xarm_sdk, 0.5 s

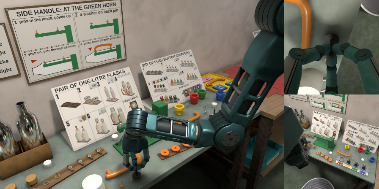R 404 222 807, 1 0 -100, -87 50 0, 3, tips 0 -11 152, 8 5 152, -9 5 152. Base. Camera -46 627 1391, 63 -64 -44, -73 -68 -5
arm.set_servo_cartesian([403.7, 222.2, 806.8, -179.8, 0.3, -119.9])
arm.set_gripper_position(19)
arm.move_thumb(0.0, -10.6, 152.0)
arm.move_index(8.1, 4.7, 152.1)
arm.move_middle(-8.6, 5.0, 152.1)
base.move(0.0, 0.0, 0.0)

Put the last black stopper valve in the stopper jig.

arm.set_servo_cartesian([400.2, 160.7, 851.6, -180.1, 0.1, -124.1])
arm.set_gripper_position(0)
arm.move_thumb(0.0, -2.9, 147.9)
arm.move_index(-2.9, -1.5, 145.7)
arm.move_middle(2.3, -1.2, 145.6)
